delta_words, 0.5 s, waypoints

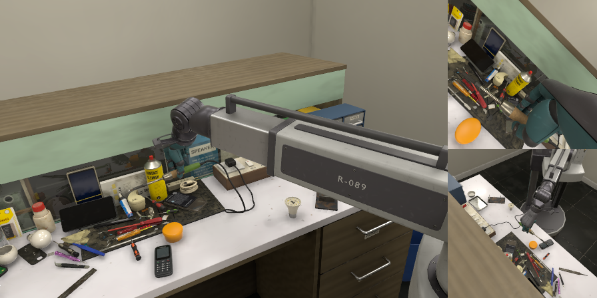R -174 453 817, 1 100 0, -53 0 85, 16, tips 16 31 122, 23 61 123, 7 61 123, -8 28 65, -17 31 57. Camera 653, -4 43 90, 100 8 0

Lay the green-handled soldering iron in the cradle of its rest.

R right 153 up 28 away 109 ccw 13 tipright 1 close 15t502518493i499489497m499491497r500500499l501500501
